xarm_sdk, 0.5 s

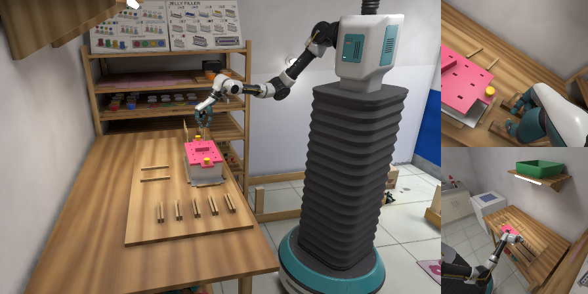R 516 -448 148, 6 12 -99, 91 -42 0, 4, tips 16 32 123, 16 60 125, 6 44 73, -10 41 65, -21 39 59. Base. Camera 1268 723 630, -54 -74 -39, -81 59 -2
arm.set_servo_cartesian([516.2, -447.8, 148.1, 180.0, -7.8, 65.5])
arm.set_gripper_position(38)
arm.move_thumb(15.6, 32.5, 123.4)
arm.move_index(15.9, 59.8, 124.6)
arm.move_middle(6.1, 43.8, 73.4)
arm.move_ring(-9.6, 40.6, 65.3)
arm.move_little(-21.2, 38.9, 59.0)
base.move(0.0, 0.0, 0.0)

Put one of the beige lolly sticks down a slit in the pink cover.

arm.set_servo_cartesian([517.5, -450.2, 126.5, 179.9, -7.8, 65.5])
arm.set_gripper_position(0)
arm.move_thumb(14.8, 37.5, 124.4)
arm.move_index(16.5, 53.6, 125.8)
arm.move_middle(6.1, 43.8, 74.7)
arm.move_ring(-10.1, 40.6, 66.1)
arm.move_little(-21.2, 39.4, 59.4)
base.move(-0.2, -0.1, 0.0)
